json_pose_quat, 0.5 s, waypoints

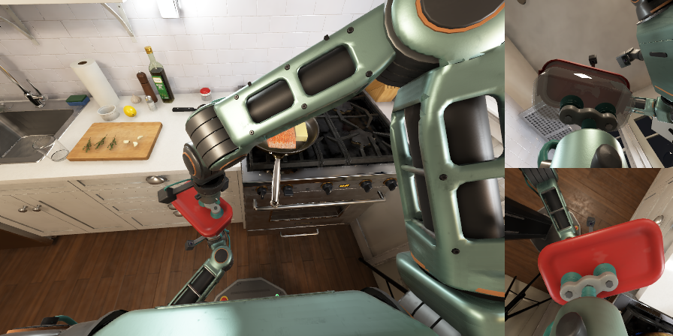R 340 88 1114, -6 15 -99, 72 69 7, 0. L 344 107 1056, 1 -2 100, -71 -70 -1, 0. Camera 125 -6 1553, 61 -5 -79, -7 -100 0
{"right": {"position": [0.340, 0.088, 1.114], "rotation": [0.056, -0.392, -0.917, -0.060], "gripper": 0.000}, "left": {"position": [0.344, 0.107, 1.056], "rotation": [0.384, 0.007, -0.008, 0.923], "gripper": 0.000}}

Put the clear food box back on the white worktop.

{"right": {"position": [0.339, 0.089, 1.118], "rotation": [0.058, -0.391, -0.916, -0.063]}, "left": {"position": [0.344, 0.106, 1.066], "rotation": [0.384, 0.002, 0.000, 0.923]}}
